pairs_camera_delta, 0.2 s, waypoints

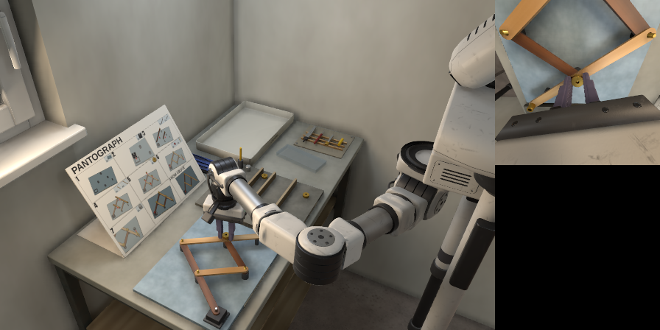R -61 198 1202, -1 81 58, -97 -15 20, 21. Camera 928, 1 -81 -59

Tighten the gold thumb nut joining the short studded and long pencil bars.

position x=+0 y=+0 z=+0 rotation rx=-0.2 ry=+23.5 rz=+17.0 grip=-7
